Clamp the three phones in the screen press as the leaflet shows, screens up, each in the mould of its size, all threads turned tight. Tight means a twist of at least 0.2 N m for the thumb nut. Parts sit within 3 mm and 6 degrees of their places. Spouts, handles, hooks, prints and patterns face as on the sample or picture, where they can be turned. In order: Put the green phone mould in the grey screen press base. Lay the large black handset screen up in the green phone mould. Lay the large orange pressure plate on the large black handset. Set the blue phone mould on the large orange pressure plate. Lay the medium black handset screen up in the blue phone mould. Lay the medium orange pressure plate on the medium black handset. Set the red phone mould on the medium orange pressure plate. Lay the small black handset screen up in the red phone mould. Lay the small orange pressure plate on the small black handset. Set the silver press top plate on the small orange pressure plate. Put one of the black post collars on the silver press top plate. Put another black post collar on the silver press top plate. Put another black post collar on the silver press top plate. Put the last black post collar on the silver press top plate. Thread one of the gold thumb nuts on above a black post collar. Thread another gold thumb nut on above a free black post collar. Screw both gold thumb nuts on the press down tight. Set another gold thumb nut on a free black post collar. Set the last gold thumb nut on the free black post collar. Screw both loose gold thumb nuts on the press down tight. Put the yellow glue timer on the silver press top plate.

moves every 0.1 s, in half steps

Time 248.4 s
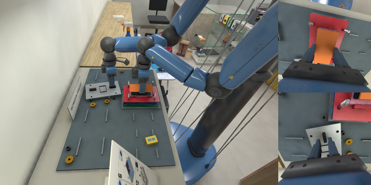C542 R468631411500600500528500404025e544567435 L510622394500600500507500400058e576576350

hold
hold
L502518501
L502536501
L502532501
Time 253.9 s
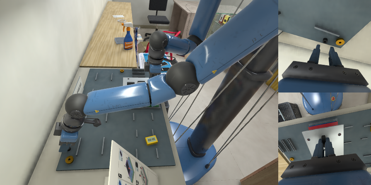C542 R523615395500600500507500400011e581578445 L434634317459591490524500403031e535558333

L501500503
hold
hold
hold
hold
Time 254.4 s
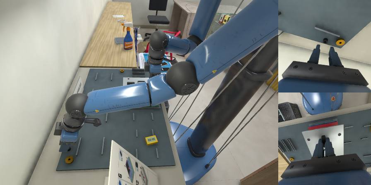C542 R523615395500600500507500400011e581578445 L434634318459591490524500403031e535558333

hold
hold
hold
L502498501
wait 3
R502504501
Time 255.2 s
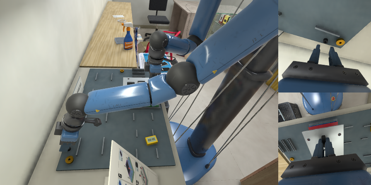C542 R523615395500600500507500400011e581578445 L435634318459591490524500403031e535558333

R503508499
R503510499499498502500
R500508500
R500508500
R500508500
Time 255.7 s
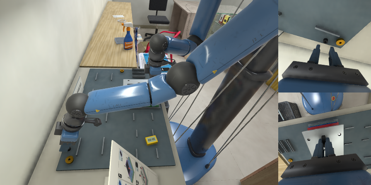C542 R523618395500600500508500400011e582578445 L435634318459591490524500403031e535558333

hold
hold
hold
R502518501
R502534501
R500532500
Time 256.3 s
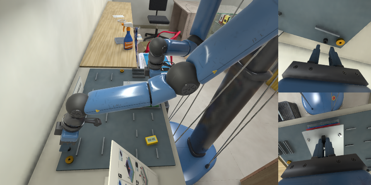C542 R523622395500600500508500400011e583578446 L435634318459591490524500403031e535558333

R500520500
R500508500
R500500500
hold
hold
L500514500
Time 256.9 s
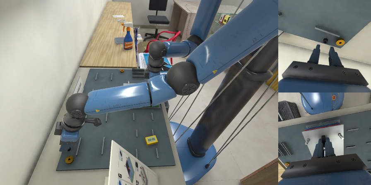C542 R523625395500600500508500400011e583578446 L435634318459591490524500403031e535558333

L500526500
L500524500
L500516500
L502516501
L500512500
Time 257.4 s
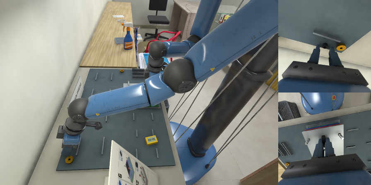C542 R523625395500600500508500400011e583578446 L435640318459591490524500403031e532555333

L500506500
hold
hold
R500502500500500500511 L500500500500500500480
hold
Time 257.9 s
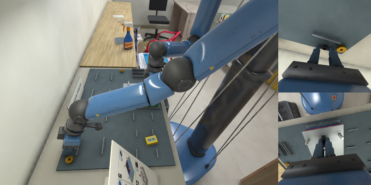C542 R523625395500600500508500400011e583578446 L435641318459591490524500403031e531555333

hold
hold
hold
hold
hold
L500500500500500500495
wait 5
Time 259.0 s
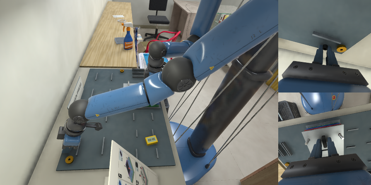C542 R523625395500600500508500400022e583578446 L435641318459591490524500403016e531554333

L498502499
hold
hold
hold
R498474499 L498488499
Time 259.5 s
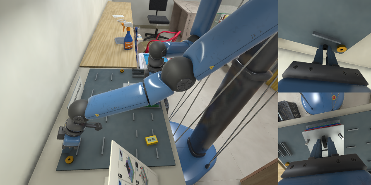C542 R523625395500600500508500400022e583578446 L435641318459591490524500403016e530554333

R497452501500502500500 L501474503
R491458514500508500500 L514462522
R481474531500516500500 L528454543
R460482554500536500500 L543458563
R444486575500556500510 L552466581
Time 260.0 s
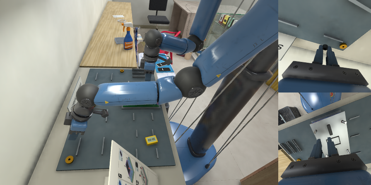C542 R516616403500600500486500401022e581578446 L442631328459590490524500403016e543564337

R437490585500566500500 L555476589
R433490588502568501500 L555480589
R431492587502568501500 L555482589
R432492585500568500500 L557482588
R434490586502570501500 L557482588
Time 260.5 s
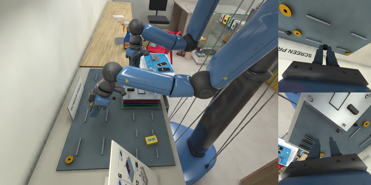C542 R498613427500600499429499430032e574577445 L457625353459590490524500403016e559572345

R436490587502568501500 L557482588
R437492583502564501500 L557480590
R442496574502558501500 L556482587
R459512551502542501500 L556482587
R478528527500524500500 L556482587
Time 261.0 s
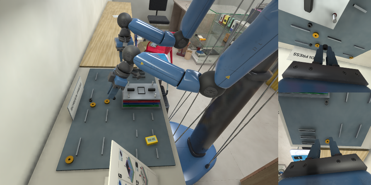C542 R484613445500600500404500471032e561575447 L472620375459590490524500403016e569575350

R490522511500510500500 L556480587
R498508504 L557480588
L556480585
L552484581
L539492561
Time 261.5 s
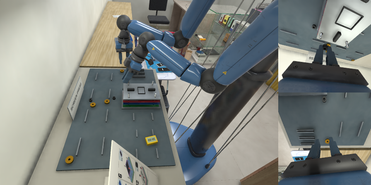C542 R483616447500600500403500476032e561575448 L488615401458590490524500403016e573575355

L525500541
L511502519
L502502505
hold
hold
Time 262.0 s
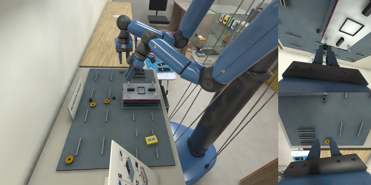C542 R483616447500600500403500476032e561575448 L490615405459591490524500403016e573574357

hold
R500500500
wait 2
L503504499
L504510500
L502510501
L500510500
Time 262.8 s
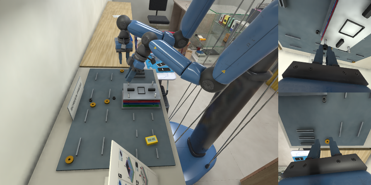C542 R483616447500600500403500476032e561575448 L491617405459591490524500403016e573574357

L500510500
L502508501
L502504501
L500502500
hold
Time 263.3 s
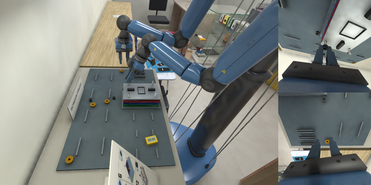C542 R483616447500600500403500476032e561575448 L491619405459591490524500403016e573574357

hold
L500512500
L500524500
L500524500
L501516498
